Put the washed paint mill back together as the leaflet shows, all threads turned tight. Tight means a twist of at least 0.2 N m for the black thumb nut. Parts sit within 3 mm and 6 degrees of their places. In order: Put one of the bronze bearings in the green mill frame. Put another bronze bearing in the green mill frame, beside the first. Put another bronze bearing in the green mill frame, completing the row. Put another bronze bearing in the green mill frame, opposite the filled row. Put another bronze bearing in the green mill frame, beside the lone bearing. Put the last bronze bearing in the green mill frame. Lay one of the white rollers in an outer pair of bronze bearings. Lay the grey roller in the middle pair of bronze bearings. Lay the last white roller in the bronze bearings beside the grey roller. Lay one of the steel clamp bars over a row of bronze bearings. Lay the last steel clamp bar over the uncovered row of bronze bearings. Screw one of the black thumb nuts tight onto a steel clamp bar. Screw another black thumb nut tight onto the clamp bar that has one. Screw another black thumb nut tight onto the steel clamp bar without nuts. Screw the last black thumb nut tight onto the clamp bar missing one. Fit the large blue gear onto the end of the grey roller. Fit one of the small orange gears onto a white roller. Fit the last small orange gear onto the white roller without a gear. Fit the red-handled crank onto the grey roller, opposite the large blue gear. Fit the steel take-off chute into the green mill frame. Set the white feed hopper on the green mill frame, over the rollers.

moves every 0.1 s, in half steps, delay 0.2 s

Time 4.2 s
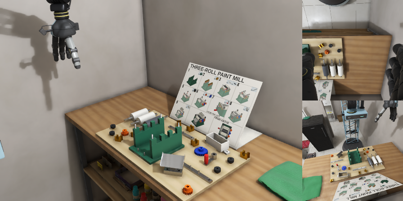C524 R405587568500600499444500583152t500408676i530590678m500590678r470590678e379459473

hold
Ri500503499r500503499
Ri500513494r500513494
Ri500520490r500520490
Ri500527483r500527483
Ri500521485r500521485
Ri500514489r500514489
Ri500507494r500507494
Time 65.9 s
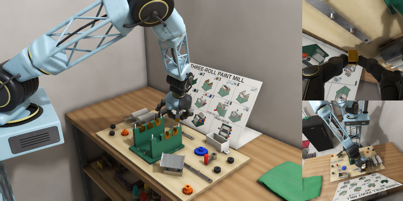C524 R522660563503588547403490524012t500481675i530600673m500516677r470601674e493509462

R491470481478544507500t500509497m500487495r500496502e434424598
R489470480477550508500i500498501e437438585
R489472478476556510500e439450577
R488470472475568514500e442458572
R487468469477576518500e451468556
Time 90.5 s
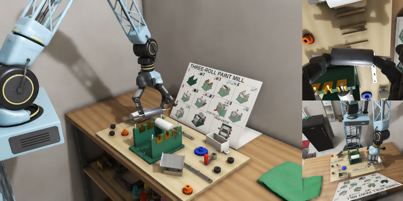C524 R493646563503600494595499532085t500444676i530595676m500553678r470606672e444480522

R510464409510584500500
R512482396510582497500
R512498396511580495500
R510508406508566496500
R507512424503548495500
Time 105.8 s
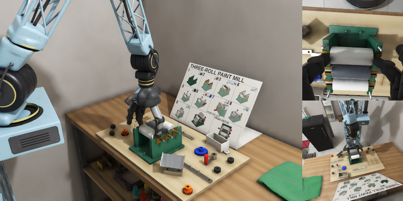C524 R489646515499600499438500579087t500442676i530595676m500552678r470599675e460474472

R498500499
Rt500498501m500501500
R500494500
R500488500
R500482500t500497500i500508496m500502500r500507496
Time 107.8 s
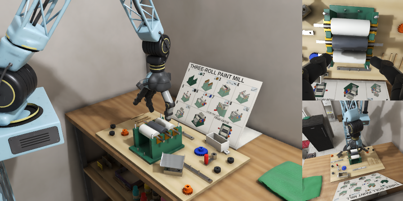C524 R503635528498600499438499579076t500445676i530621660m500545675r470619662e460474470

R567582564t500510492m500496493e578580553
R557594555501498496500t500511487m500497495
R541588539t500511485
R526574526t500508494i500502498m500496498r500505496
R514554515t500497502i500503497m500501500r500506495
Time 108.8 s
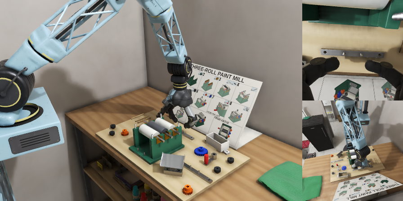C524 R525665549500600499438500578046t500463659i530621661m500533660r470624658e487504490

Ri500503497
Ri500503497
Rt500499499i500503497
R500506500i500504497
R499514502
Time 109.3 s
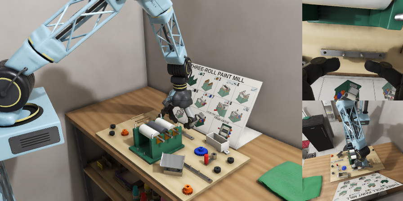C524 R524665549500600500438500578046t500464658i530616664m500534660r470624657e487504490

R499520502502500501500
R499524502i500505496
R498522499i500505496
R500518500i500504496
R500510500
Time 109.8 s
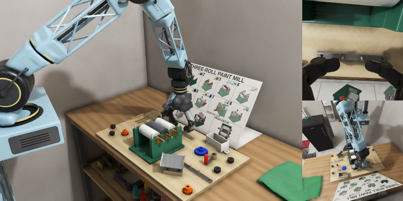C524 R524670549499600500438499578046t500464658i530622660m500534660r470624657e488507491

R501506498i500503497
Ri500503497
R498502499
hold
hold
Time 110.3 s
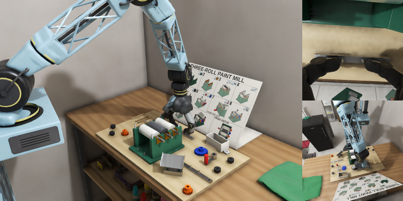C524 R524672549499600500438499578046t500464658i530621660m500534660r470624657e489509492

Rt500501500m500499500
Rt500504500m500495500
Rt500508500
Rt500508500m500495501
Rt500501500m500500501
Rt500503498i500503498m500494498r500498502
Ri500499500m500493497r500494505
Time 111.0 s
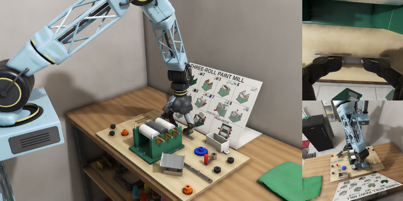C524 R524672549499600500438499578039t500468659i530621661m500531660r470624657e489508492

Rt500504498i500497502m500493497r500493506
Rt500505498i500494505m500493497r500492506
Rt500506498i500493506m500492497r500492506
Ri500492506m500491497r500492506
Rt500507497i500496503m500490496r500492505
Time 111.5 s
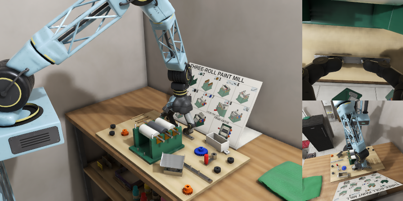C524 R524672549499600500438499578039t500468658i530618662m500530660r470618663e489508492

R500498500i500497502r500493504
R500490500t500508497i500497502m500489496r500494503
R500476500500502500500i500496502m500488496r500495503
R500450500500512500500t500509496i500496503m500487495r500495503
R500424500500526500500i500495503m500486494r500495503
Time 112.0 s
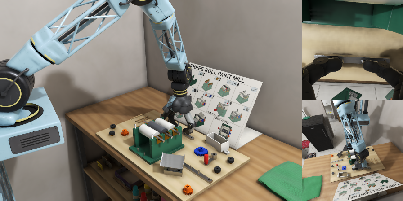C524 R524671549499600500438499578039t500468658i530611668m500530660r470606670e489508492

R496398495500548500500
R495386487500568500500t500511495m500484493r500496502
R484392467499580502500i500496502r500495502
R475410446499584502500
R467436425499584502500i500495502
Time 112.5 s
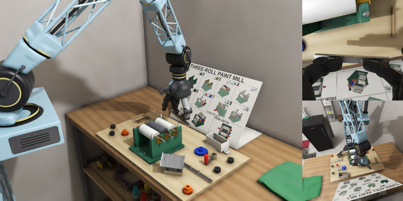C524 R524650548500600500468500595039t500468658i530604672m500530660r470600674e477492489

R460460411499584502500
R455482397499584502500i500496502r500499501
R454494394499580502500i500496502
R459502410499564502500
R469508429499546502500
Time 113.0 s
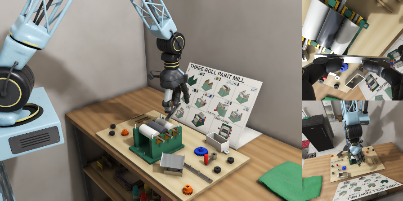C524 R514635527500600500547500588039t500468658i530598675m500530660r470596675e458474483

R481518455499528502500
R488522475499516502500
R495518489498508499500
R497510498
R499504502500500500500
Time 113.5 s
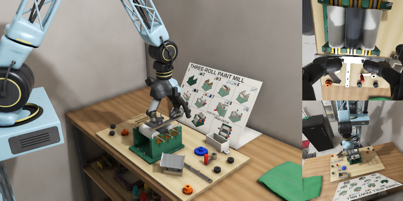C524 R507638510500600500579500562039t500468659i530595676m500530660r470595676e453471481

hold
hold
hold
R497500500498500499500
R497502500
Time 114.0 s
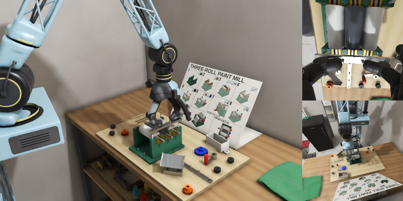C524 R507640510500600500579500562039t500468659i530595676m500530660r470595676e454471481

R497506500498498499500
R498508499
R500508500
R500504500
R500502500
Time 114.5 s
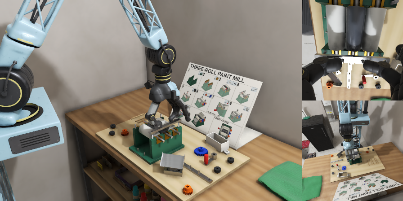C524 R506641510501600499578500562039t500468659i530595676m500530660r470595676e454472483

R500502500
R500504500
hold
R500504500
R500504500
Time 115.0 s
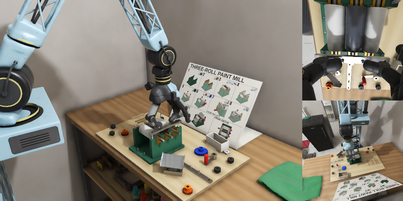C524 R506642510501600499578500562039t500468659i530595676m500530660r470595676e455472484

hold
hold
hold
hold
R500504500
R498508499
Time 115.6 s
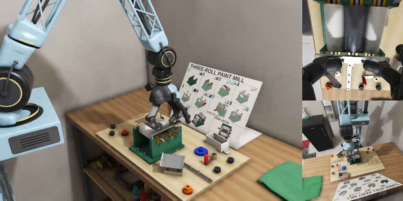C524 R506643510501600499578500562039t500468659i530595676m500530660r470595676e456473484

R500510500
R500510500
R500510500
R500510500
R500508500
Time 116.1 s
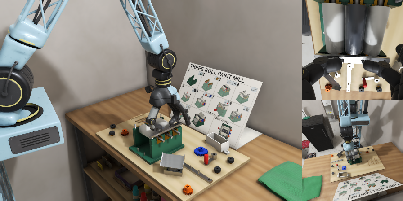C524 R506645510501600499578500562039t500468659i530595676m500530660r470595676e458474485

hold
R498502499
hold
hold
R500500500
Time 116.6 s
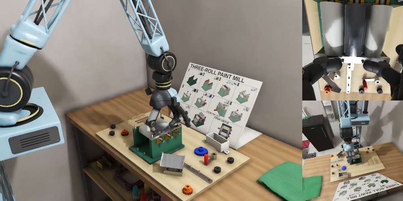C524 R506647510501600499578500562039t500468658i530595676m500530660r470595676e459475485

Rt500508497m500488495
Rt500503499m500496499
R500498500t500499500m500501500
hold
Rt500498500
Rm500502500
Rt500496500m500503500
Ri500504498m500503500r500504498
Ri500516491r500516491
Ri500519489r500517491
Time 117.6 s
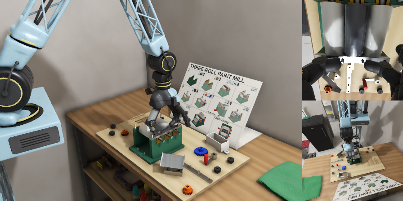C524 R506647510501600499578500562043t500466658i530595676m500532660r470595676e459475485

R500492500i500519488r500516490
R502486497500502500500i500514489r500515489
R514484480500510500500i500510492r500511491
R527490462500522500500r500508493
R538506446500548500500
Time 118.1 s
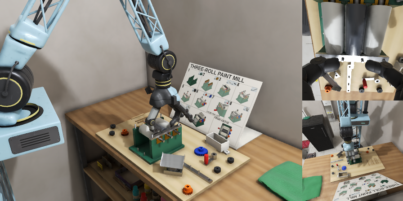C524 R506646510501600499579500562047t500463658i530618663m500534660r470616664e458474485

R544522441500570500500i500501499
R544528445500580500500
R539528449500580500500e533524499
R536528449501580498500e533526499
R535530451501580498500
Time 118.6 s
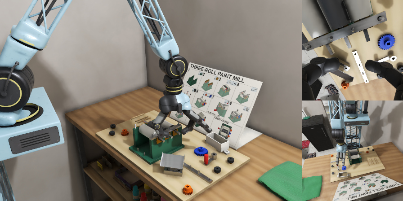C524 R516648497500600498599501517047t500463658i530624657m500534660r470624657e463477483

R536534452501580498500
R535536451500578500500
R531536456500566500500
R525532464500552497500
R520528472500534497500
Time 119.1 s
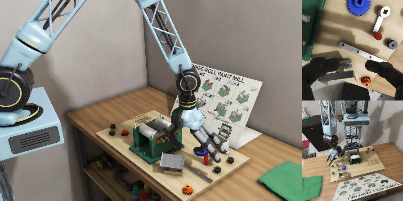C524 R527658482498600500579501438047t500463658i530624657m500534660r470624657e474488484

R513524482500520497500
R508518489
R502510497500502500500
R500504500
hold
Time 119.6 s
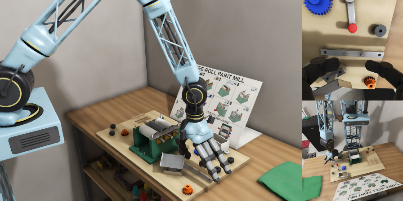C524 R531664476500600500562500421047t500463658i530624657m500534660r470624657e479492483

hold
hold
R498510499
R497522500498498499500
R499528502
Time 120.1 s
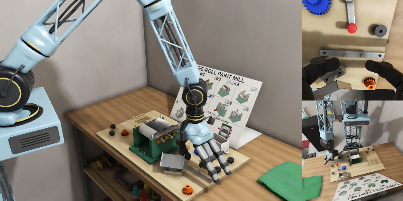C524 R531666476499600500562500421047t500463658i530624657m500534660r470624657e479493483

R499526502
R500518500
R498512499
hold
R500502500
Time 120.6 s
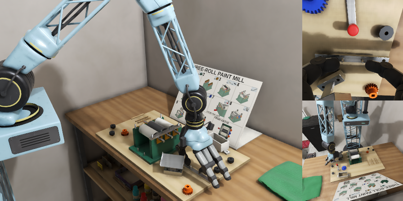C524 R531671476500600499562499422047t500463658i530624657m500534660r470624657e483497484

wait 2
Rt500501500m500499500
Rt500505500m500495500
Rt500508500m500492500
Rt500509500m500495500
Rt500503499m500500499
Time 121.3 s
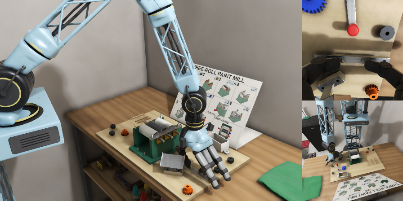C524 R531672476500600499562499422043t500466659i530624657m500532660r470624657e483497483

Rt500503497i500498502m500494497r500498502
Rt500503497i500494505m500492497r500494505
Rt500504498i500493506r500493506
Rt500505498i500492506r500492506
Ri500492506m500492497r500492506
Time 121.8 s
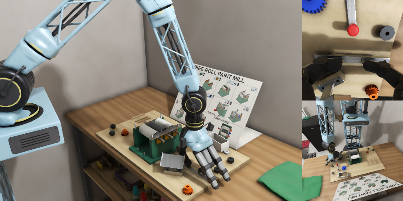C524 R531672476500600499562499422039t500467658i530621660m500530660r470621660e483497484

Rt500506497i500493505m500491497r500492506
Rt500507497i500493505m500490496r500492505
R500498500i500494504m500489496r500493504
R500490500t500508497i500494503m500488496r500494503
R499478502i500495503r500495503
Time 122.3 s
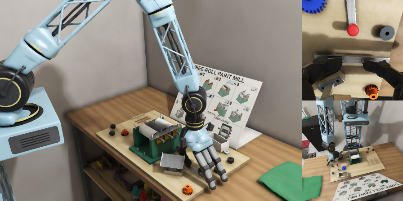C524 R531672476500600499562499422039t500468658i530610668m500530660r470609669e483497484

R491454509500492500500t500509496i500495503m500487495r500495503
R485430518500482500500t500510496i500494503m500485494r500495503
R477406533500464500500r500495503
R465394546499448502500i500495502m500484493r500495502
R458394556499436502500i500496502r500496502
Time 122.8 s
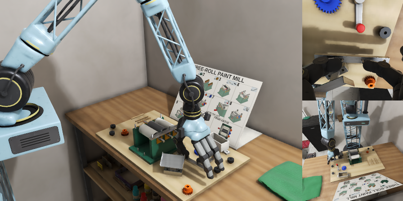C524 R527657481500600499573499432039t500468659i530600674m500530660r470600674e472486484

R451402566500430503500
R444418576500426503500
R437436585499424502500i500498501r500498501
R429460597499422502500
R426484602500424503500
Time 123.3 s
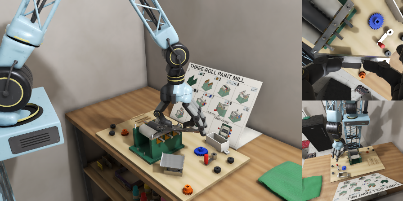C524 R513633499501600499600499491039t500468659i530596676m500530660r470596676e449469484

R426506602500430503500
R428520599500436503500
R438526584500450503500
R452526564502464501500
R467522543502478501500
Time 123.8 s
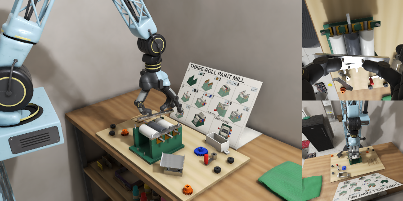C524 R496634523500600499588501548039t500468659i530595676m500530660r470595676e443467489

R479518527502488501500
R490514515502494501500
R497508505
R499502502
hold
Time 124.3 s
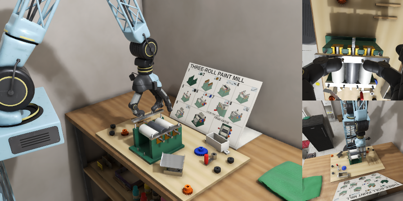C524 R489639532499600499579501562039t500468659i530595676m500530660r470595676e445469496

hold
hold
R500504500500498497500
R500510503499498494500
R500510503499498494500
R500506500
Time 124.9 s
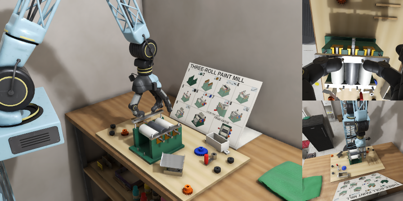C524 R489640532501600499578500562039t500468659i530595676m500530660r470595676e446470496

R500502497
R498502499
R500504500
R500504500
R500504500
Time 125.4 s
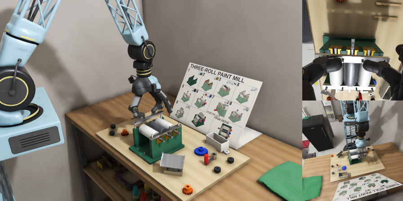C524 R489642532503600499578499563039t500468659i530595676m500530660r470595676e445470499

R500504500
hold
hold
hold
R500506500
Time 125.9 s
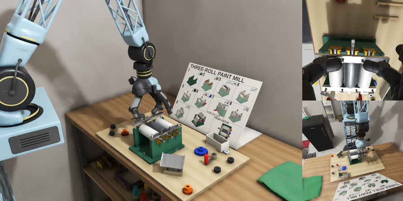C524 R489643532502600499578499563039t500468659i530595676m500530660r470595676e446471499

R500514500
R500516500
R500514500
R498510499
R500506500
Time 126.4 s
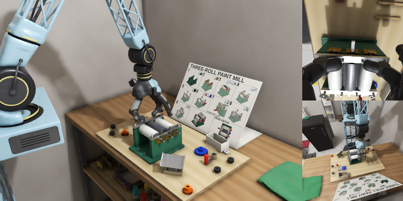C524 R489646532502600499578499563039t500468659i530595676m500530660r470595676e448472501

R500502500
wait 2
Rt500505498m500492497
Rt500501500m500499500
Rt500499500m500501500
hold
Rt500498500m500502500
Rt500498500m500502500
Rt500495500m500504500
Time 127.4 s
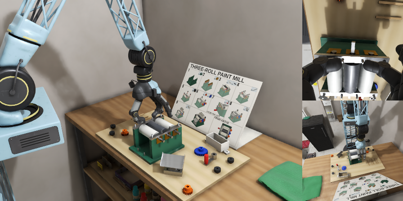C524 R489647532503600499578499563040t500467659i530595676m500531660r470595676e449473502

Rt500496500i500507497m500503500r500507497
Rt500498500i500516491r500517491
Ri500517490r500522486
R500498500i500516489r500519487
R500494500i500514490m500499500r500513490
R500490500i500510492r500508494
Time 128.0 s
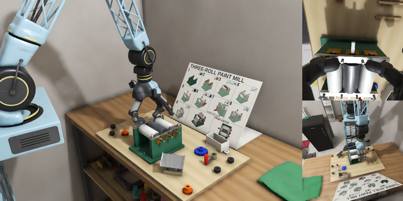C524 R489647532503600499578499563048t500463658i530608669m500535660r470610668e449473502

R498488499i500507494
R498490499r500502498
Rr500501499
Ri500501499
hold
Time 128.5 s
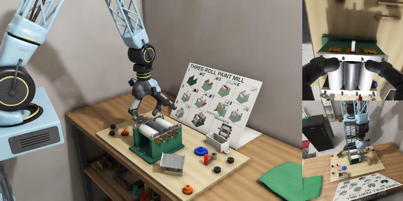C524 R489645532503600499578499563047t500463659i530624657m500534660r470624658e447472500

hold
R511494491t500503499m500496499
R525490478t500506499m500495499
R539490462t500510500m500495500
R553496449500498500500t500507500m500495500
R571500435501496498500t500505500m500495500
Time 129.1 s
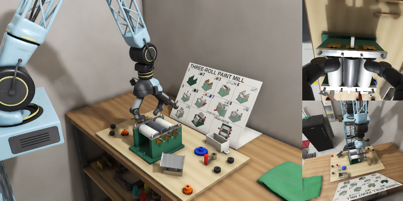C524 R492643529503600499578499563040t500467658i530624657m500530660r470625657e449471496

R585502421502496497500t500499499m500499499
R590502414504496498500t500502498i500498502m500495498r500496503
R590504414503496500500t500501500i500501500m500498500r500500499
R590508417502496497500t500501500i500500501m500498500r500501500e548524429
R589514419502494497500t500504499i500495505m500493498r500497503e548528429
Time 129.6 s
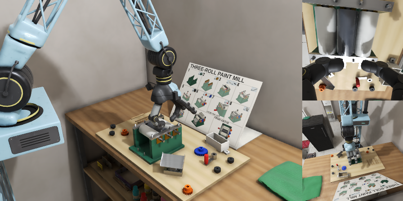C524 R511644512503600501576497565030t500472657i530624657m500526659r470624658e458474484

R588524417504494498500t500500501i500499500m500500501r500501499
R585534421504496498500t500500501
R581546423502496497500i500505496
R576554427502496497500r500502499
R563554442502498497500m500501500
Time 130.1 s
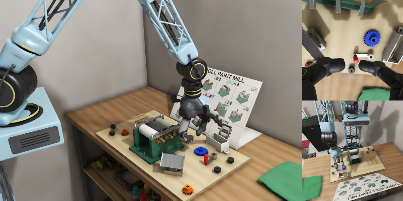C524 R537650488504600504572494569026t500474658i530620661m500523660r470623658e475486462

R547548457502498497500
R527538475
R515528486
R506518495
R501510498
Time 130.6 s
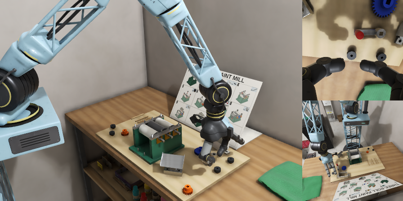C524 R550662476505600506571492570027t500473658i530623658m500524660r470625657e484497453

R500504500
hold
hold
hold
R499508502
R499514502
